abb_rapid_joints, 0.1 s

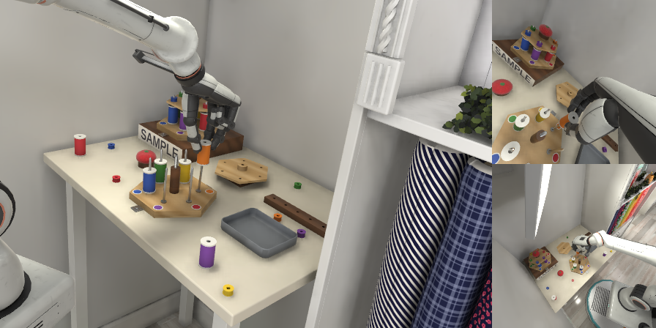R joints 22 -6 118 -4 35 -20, 568 -169 150, 1 -3 -100, 97 -26 2, 22, tips 22 45 176, 33 89 177, 9 88 178, -15 61 80, -31 60 72. Torso joints 422. Camera -412 -619 587, 86 30 -41, 37 -92 12
MoveAbsJ [21.5,-5.6,117.8,-3.7,34.7,-19.7], vmax, fine, tool0;
g_MoveTo 22.3;
Set_thumb [21.7,45.4,176.3];
Set_index [33.2,89.5,177.3];
Set_middle [9.0,88.4,177.9];
Set_ring [-14.7,61.2,79.5];
Set_little [-31.2,59.8,72.3];
Set_torso [422.4];

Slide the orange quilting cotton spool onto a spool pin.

MoveAbsJ [21.3,-4.7,121.4,-1.7,29.4,-18.7], vmax, fine, tool0;
g_MoveTo 7.6;
Set_thumb [21.3,59.3,172.4];
Set_index [32.2,82.9,175.4];
Set_middle [8.8,80.6,175.0];
Set_ring [-14.6,61.0,79.6];
Set_little [-30.2,59.0,72.8];
